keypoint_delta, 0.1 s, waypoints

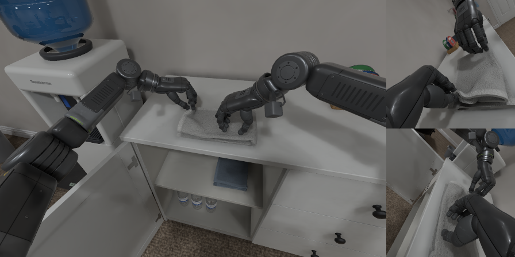R 93 370 386, 2 100 6, -90 -1 43, 30, tips 15 24 124, 21 69 125, 4 69 125, -13 70 121, -28 72 109. L -32 379 518, 42 91 6, -90 42 -12, 0, tips 15 -39 126, 22 -54 126, 4 -52 127, -13 -47 122, -27 -49 110. Camera 789, -4 68 73, 100 6 0

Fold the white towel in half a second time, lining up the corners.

R499500500t500500500i500499500m500499500r500501500l500500500 L504504500492503499492505499t506455475i497525488m501514492r500500500l500500500
